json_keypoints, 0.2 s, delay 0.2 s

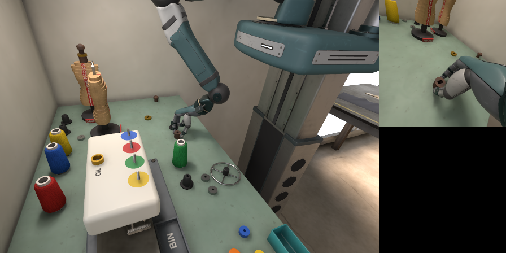R 298 -120 20, 27 18 -95, 55 -84 0, 13, tips 16 28 124, 15 67 126, 7 44 65. Base. Camera 465 510 478, -27 -79 -54, -96 28 7
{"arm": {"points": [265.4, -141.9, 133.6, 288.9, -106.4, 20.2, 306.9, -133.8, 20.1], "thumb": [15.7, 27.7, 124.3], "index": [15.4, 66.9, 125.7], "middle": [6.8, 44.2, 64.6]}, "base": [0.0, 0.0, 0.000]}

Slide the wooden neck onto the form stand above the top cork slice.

{"arm": {"points": [256.7, -144.4, 146.5, 295.6, -113.0, 36.9, 304.8, -130.7, 36.9], "thumb": [16.5, 35.3, 123.3], "index": [16.2, 59.1, 123.4], "middle": [6.8, 44.3, 64.6]}, "base": [-0.1, 0.0, 0.000]}
